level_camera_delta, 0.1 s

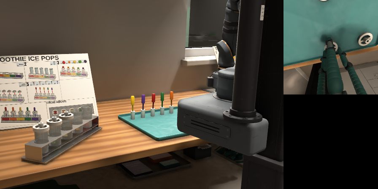R 338 425 1370, 0 100 -1, 50 1 87, 48. Base. Camera 445, 0 23 97, 100 -2 0

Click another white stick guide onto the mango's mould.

R500499500500500500488 B500500500
